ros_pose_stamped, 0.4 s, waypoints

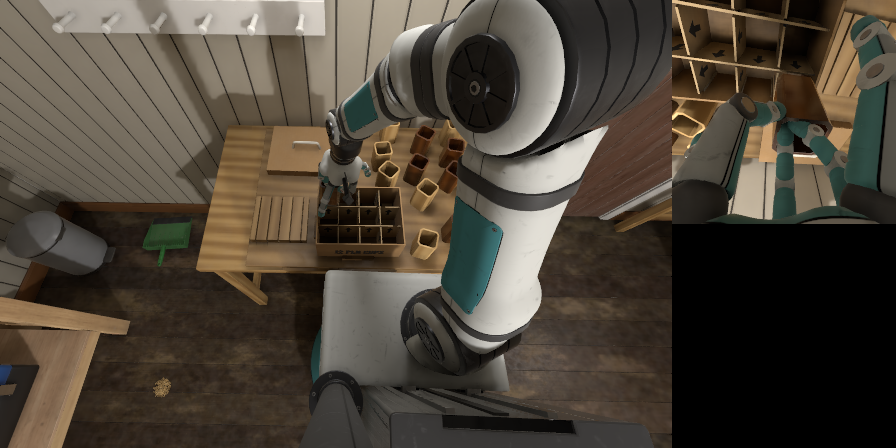R 436 201 216, 7 7 -99, 68 73 10, 6, tips 0 -11 144, 89 -29 145, 6 10 144, -5 10 144, -90 -29 144. Base. Camera 2 190 902, 42 2 -91, 4 -100 0
pose: {position: {x: 0.4363, y: 0.2015, z: 0.2160}, orientation: {x: 0.368, y: 0.929, z: 0.047, w: 0.019}}
gripper: {position: 0.0065}
thumb: {thumb_x: 0.0000, thumb_y: -0.0107, thumb_z: 0.1442}
index: {index_x: 0.0885, index_y: -0.0286, index_z: 0.1451}
middle: {middle_x: 0.0061, middle_y: 0.0098, middle_z: 0.1441}
ring: {ring_x: -0.0055, ring_y: 0.0100, ring_z: 0.1444}
little: {little_x: -0.0903, little_y: -0.0293, little_z: 0.1444}
base: {forward: 0.0000, left: 0.0000, turn_left: 0.000}

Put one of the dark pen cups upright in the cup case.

pose: {position: {x: 0.4433, y: 0.2082, z: 0.2007}, orientation: {x: 0.363, y: 0.930, z: 0.051, w: 0.024}}
gripper: {position: 0.0000}
thumb: {thumb_x: 0.0000, thumb_y: 0.0011, thumb_z: 0.1368}
index: {index_x: 0.0886, index_y: -0.0285, index_z: 0.1450}
middle: {middle_x: 0.0012, middle_y: 0.0017, middle_z: 0.1387}
ring: {ring_x: -0.0008, ring_y: 0.0013, ring_z: 0.1390}
little: {little_x: -0.0901, little_y: -0.0291, little_z: 0.1445}
base: {forward: 0.0001, left: -0.0001, turn_left: 0.000}
